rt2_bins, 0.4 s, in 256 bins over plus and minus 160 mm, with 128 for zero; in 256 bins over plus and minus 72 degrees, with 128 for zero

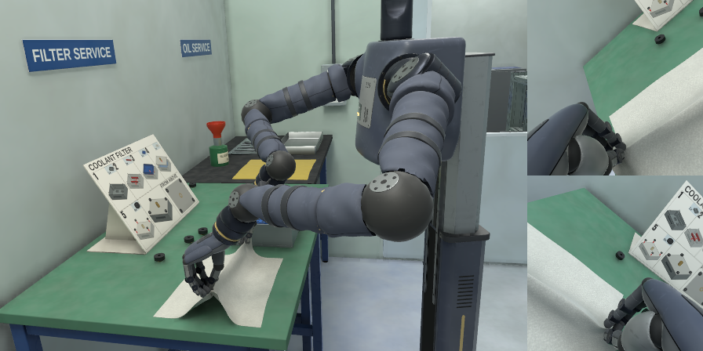R 441 4 922, 1 0 -100, 95 -30 1, 0, tips 14 37 125, 21 51 126, 5 50 125, -12 47 122, -27 49 109. L 512 228 922, 1 0 -100, -95 30 -1, 0, tips 15 -44 123, 21 -52 126, 4 -45 124, -13 -47 122, -28 -49 109. Base. Camera 397 1051 1396, -2 -96 -28, -100 4 -6

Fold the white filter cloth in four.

0 89 139 184 128 128 120 255 128 128 128 128 128 128 128 128 128 128 128 128 128 128 128 102 134 184 128 128 120 255 128 128 128 128 128 128 128 128 128 128 128 128 128 128 128 128 128 128
